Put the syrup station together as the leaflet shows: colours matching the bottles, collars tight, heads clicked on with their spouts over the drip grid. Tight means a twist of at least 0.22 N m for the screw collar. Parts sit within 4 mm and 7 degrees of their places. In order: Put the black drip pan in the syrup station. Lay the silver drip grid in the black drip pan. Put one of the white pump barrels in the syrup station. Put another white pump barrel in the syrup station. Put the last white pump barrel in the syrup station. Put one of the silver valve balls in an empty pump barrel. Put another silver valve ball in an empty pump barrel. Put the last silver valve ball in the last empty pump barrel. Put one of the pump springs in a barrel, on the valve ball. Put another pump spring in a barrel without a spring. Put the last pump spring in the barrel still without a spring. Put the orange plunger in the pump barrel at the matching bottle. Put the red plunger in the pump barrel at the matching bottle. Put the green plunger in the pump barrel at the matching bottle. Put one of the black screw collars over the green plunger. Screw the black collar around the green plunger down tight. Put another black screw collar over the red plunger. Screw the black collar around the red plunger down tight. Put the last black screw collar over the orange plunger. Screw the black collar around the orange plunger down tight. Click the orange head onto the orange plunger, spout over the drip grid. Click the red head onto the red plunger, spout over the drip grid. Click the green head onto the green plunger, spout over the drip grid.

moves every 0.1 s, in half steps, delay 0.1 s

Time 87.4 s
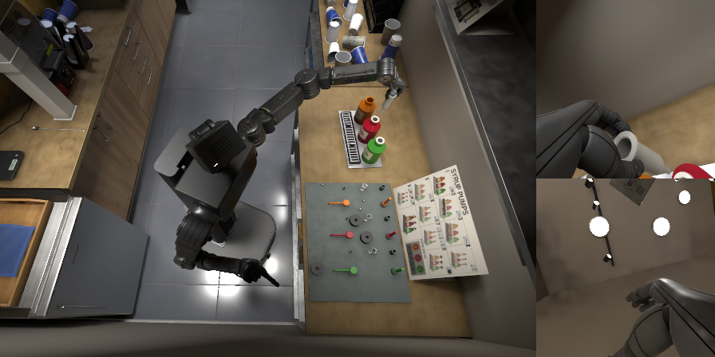C565 R494723265566443450449418526081t513490603i518589604m503590605r489590602l476588586e409794293 L626737456500600501408501460022t513481604i520446605m505445606r491464547l482465543e532715451

L471522614502484498500t501485496i499507498m499510496
L480524594502486498500t501483496i499508498
L488522567
L492512537
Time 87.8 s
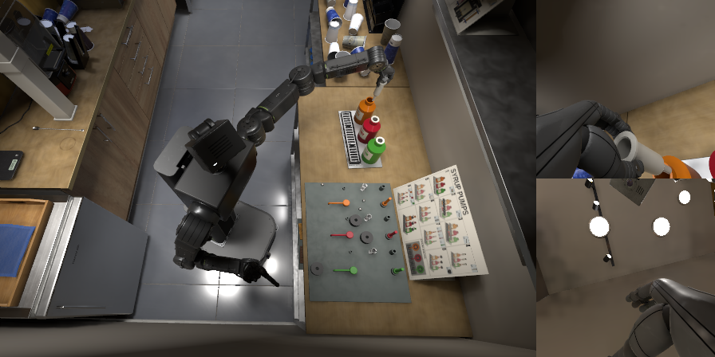C565 R494723265566443450449418526081t513490603i518589604m503590605r489590602l476588586e409794293 L621740476501600502412501452022t513481604i520446605m505446606r491464547l482465543e527716455

L495504515500498500500i499508497
Lt501486497i499507498m500509496
hold
hold
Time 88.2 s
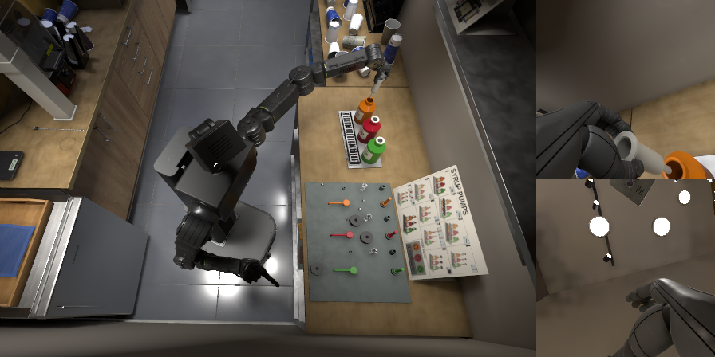C565 R494723265566443450449418526081t513490603i518589604m503590605r489590602l476588586e409794293 L620742481501600502413501450022t513481604i520446605m505446606r491464547l482465543e527716456

hold
hold
L497498497
hold
L497496497
L497496497
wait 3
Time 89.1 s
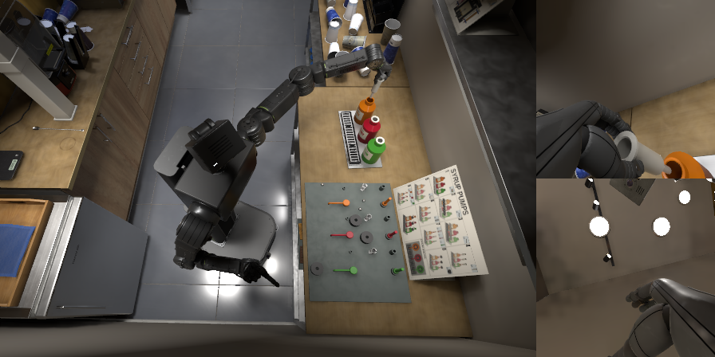C565 R494723265566443450449418526081t513490603i518589604m503590605r489590602l476588586e409794293 L620742480501600502413501450022t513481604i520446605m505446606r491464547l482465543e527716456

L496514499500500498500
L494534499499500496500
L494556499
L496566499
L496558499t501484496i499508497m500510496
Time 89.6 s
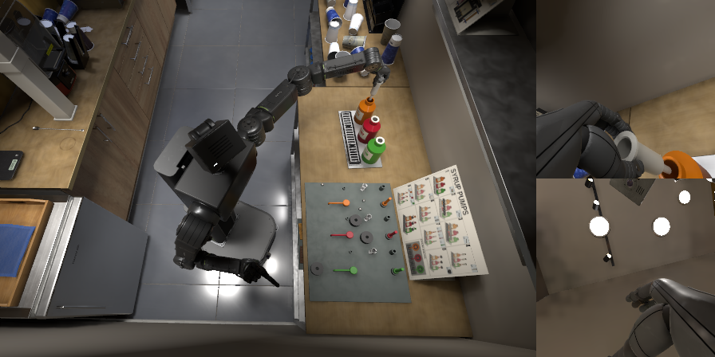C565 R494723265566443450449418526081t513490603i518589604m503590605r489590602l476588586e409794293 L620747480502600502413503450022t513481604i520446605m505446606r491464547l482465543e525718457

L496546499t501483496
L496538499
L497540497
L497552497
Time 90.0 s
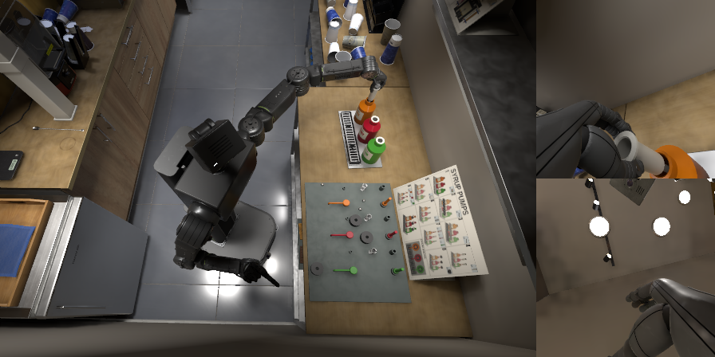C565 R494723265566443450449418526081t513490603i518589604m503590605r489590602l476588586e409794293 L620757480502600501414503450022t513481604i520447605m505446606r491464547l482465543e524720459

L496562499
L496562499
L498550500
L496530499
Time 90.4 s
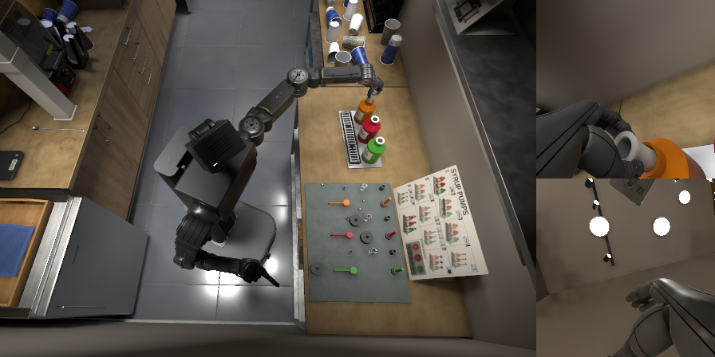C565 R494723265566443450449418526081t513490603i518589604m503590605r489590602l476588586e409794293 L620767480502600501414503450022t513481604i520447605m505446606r491464547l482465543e523722459

L497512497
hold
hold
hold
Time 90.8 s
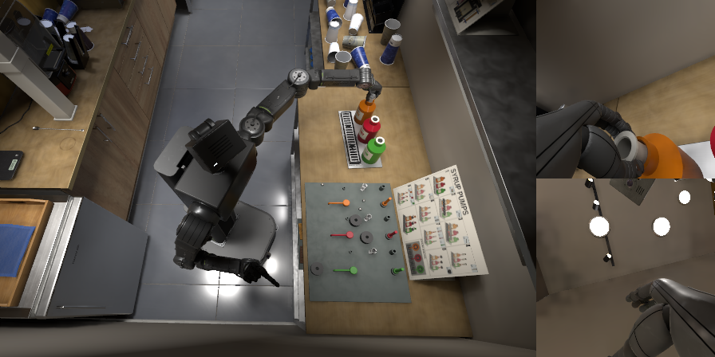C565 R494723265566443450449418526081t513490603i518589604m503590605r489590602l476588586e409794293 L620771480502600501414503450022t513481604i520446605m505446606r491464547l482465543e524723459

L498496500t500491498i499504499m500505498
L498494500t499500500i500501500m500501500
Lt500501500i500499500m500499500
L496494499t500501500i500498500m500498500
Lt500501500i500498500m500498500
Lt500502500i500497500m500497500
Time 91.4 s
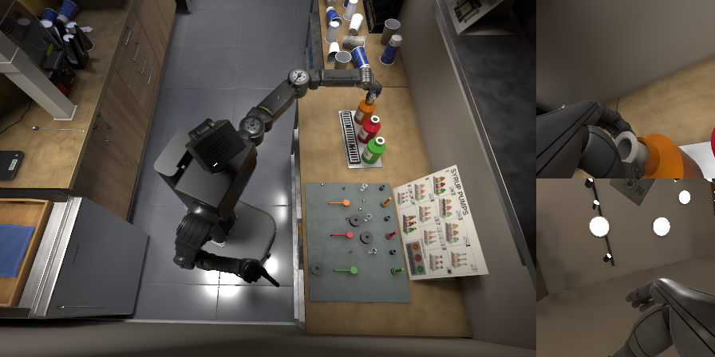C565 R494723265566443450449418526081t513490603i518589604m503590605r489590602l476588586e409794293 L620771480502600501414503450026t513483604i521445605m505444606r491464547l482465543e524723459

Lt500508500i500490500m500490499r500500502l500502502
L497494497t500510500i500487500m500487499r500501503l500501502
L497478497r500502506l501502505
L491458492500504500500t500504500i499495500m500495500l500500503
